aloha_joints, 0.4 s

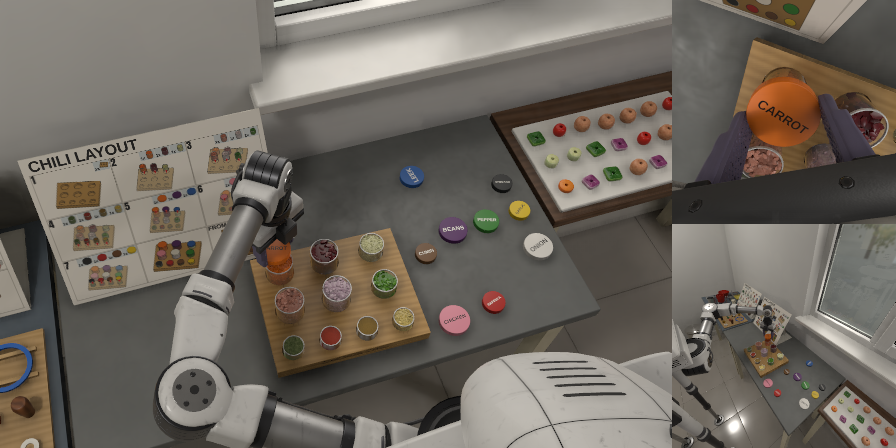R joints -66 104 88 103 76 89 113, 724 114 115, 0 0 -100, 49 -87 0, 58. Torso joints 567. Base. Camera 109 241 1165, 50 -20 -84, -33 -94 3
[-1.151, 1.819, 1.535, 1.794, 1.322, 1.546, 1.980, 0.52, 0.567, 0.000, 0.000, 0.000]

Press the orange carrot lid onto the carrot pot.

[-1.163, 1.796, 1.562, 1.840, 1.353, 1.515, 1.953, 0.43, 0.567, 0.000, 0.000, 0.000]
